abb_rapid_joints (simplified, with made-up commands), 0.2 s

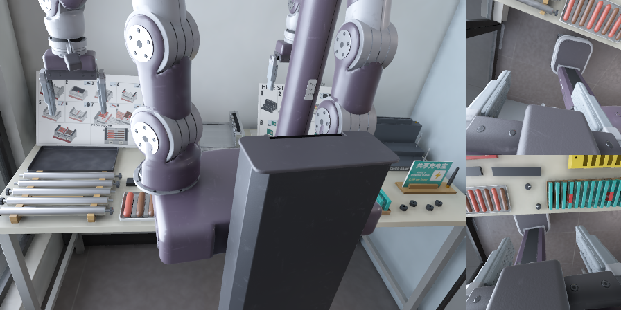R joints 1 4 2 119 0 55 -1, 366 -193 1269, 0 0 -100, 0 -100 0, 94. L joints 41 3 -8 134 0 51 -41, 258 363 1260, 0 0 -100, 0 -100 0, 94. Torso joints 884. Base. Camera -495 251 1610, 80 -28 -53, -27 -96 10
T_ROB_R: MoveAbsJ [0.9,3.9,2.5,118.5,0.0,55.0,-0.9], v10, fine, tool0;
T_ROB_R: g_MoveTo 94.0;
T_ROB_L: MoveAbsJ [41.4,3.3,-8.2,133.8,0.0,51.2,-41.4], v10, fine, tool0;
T_ROB_L: g_MoveTo 94.0;
Set_torso [884.1];
Set_base [0.0,0.0,0.0];

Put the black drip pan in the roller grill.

T_ROB_R: MoveAbsJ [0.9,3.9,2.5,118.5,0.0,55.1,-1.0], v400, fine, tool0;
T_ROB_L: MoveAbsJ [41.4,3.2,-8.2,133.9,0.0,51.2,-41.4], v400, fine, tool0;
Set_base [54.8,-25.4,-2.4];
